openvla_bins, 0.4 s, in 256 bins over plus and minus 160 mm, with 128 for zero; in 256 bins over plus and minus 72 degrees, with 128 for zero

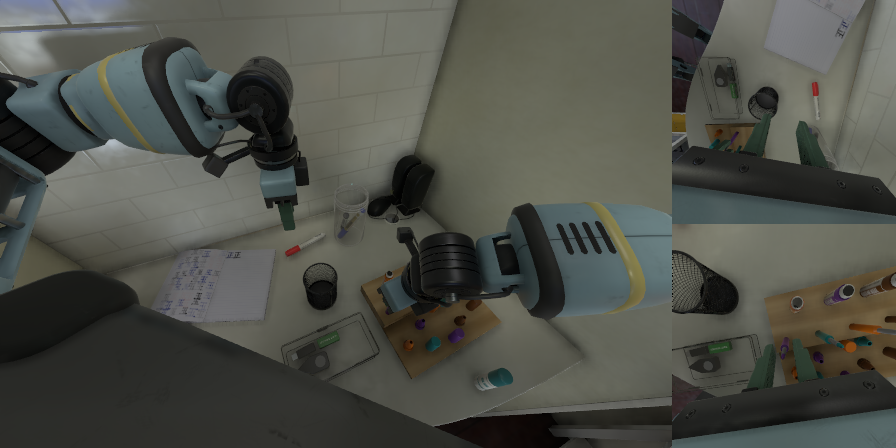R 125 155 475, -11 48 87, 90 -32 29, 25. L -91 -16 428, -1 67 74, -18 -73 66, 36. Base. Head 19 48. Camera 572, 0 -67 -74

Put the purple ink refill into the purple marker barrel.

128 129 129 128 128 128 58 128 128 128 128 128 128 84 128 128 128 128 128
